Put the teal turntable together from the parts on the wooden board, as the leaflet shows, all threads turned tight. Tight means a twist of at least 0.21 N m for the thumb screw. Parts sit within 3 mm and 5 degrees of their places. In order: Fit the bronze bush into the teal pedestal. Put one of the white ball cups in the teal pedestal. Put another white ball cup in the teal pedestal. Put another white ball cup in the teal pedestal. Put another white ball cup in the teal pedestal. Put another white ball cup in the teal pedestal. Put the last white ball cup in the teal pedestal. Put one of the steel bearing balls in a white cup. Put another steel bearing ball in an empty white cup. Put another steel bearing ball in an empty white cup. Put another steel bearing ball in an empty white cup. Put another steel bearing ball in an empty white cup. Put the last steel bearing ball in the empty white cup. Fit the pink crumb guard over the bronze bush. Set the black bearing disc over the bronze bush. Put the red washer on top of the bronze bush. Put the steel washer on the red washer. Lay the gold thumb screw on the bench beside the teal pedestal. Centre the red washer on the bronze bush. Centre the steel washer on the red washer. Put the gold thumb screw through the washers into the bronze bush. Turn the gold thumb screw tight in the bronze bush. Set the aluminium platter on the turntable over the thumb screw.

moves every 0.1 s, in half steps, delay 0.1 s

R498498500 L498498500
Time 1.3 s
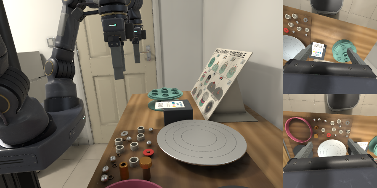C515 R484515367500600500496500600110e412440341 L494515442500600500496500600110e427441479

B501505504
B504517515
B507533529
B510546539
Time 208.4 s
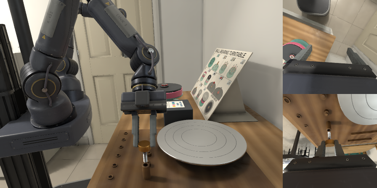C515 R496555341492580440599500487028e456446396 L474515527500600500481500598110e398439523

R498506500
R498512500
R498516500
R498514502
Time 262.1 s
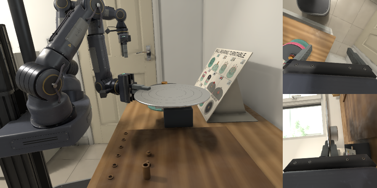C515 R503537413581502442498600501005e450458442 L474515527500600500481500598110e398439523

R496480618496494494500
R504486620496492494500
R508490622496492494500
R510492622
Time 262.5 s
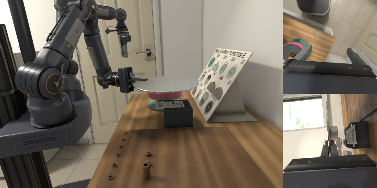C515 R503535434583502444498600501005e444458446 L474515527500600500481500598110e398439523

R510494620498494496500
R512494622498494494500
R512496620496492494500
R510496616496494494500
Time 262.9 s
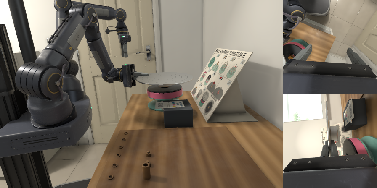C515 R505535462585502447498600501005e441466456 L474515528500600500481500598110e398439523

R511498612
R509498600498496494500
R507498572
R505496544
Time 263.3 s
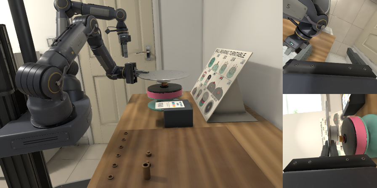C515 R507536481586503449498600501005e440473463 L474515528500600500481500598110e398439523

R504494518
hold
hold
R498494496496500492500
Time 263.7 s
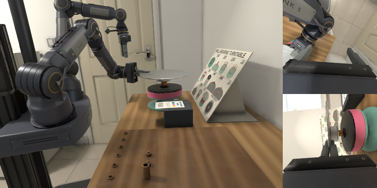C515 R507536486586503449498600501005e439477465 L474515527500600500481500598110e398439523

hold
R498494498496500492500
R500496498
R500508496
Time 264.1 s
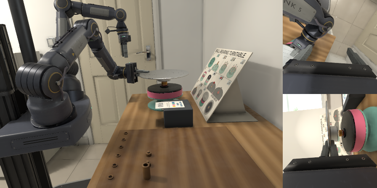C515 R507536486586501449499600501005e439477465 L474515527500600500481500598110e398439523

R502522494496500494500
R502532494
R500532496
R498526498496500494500
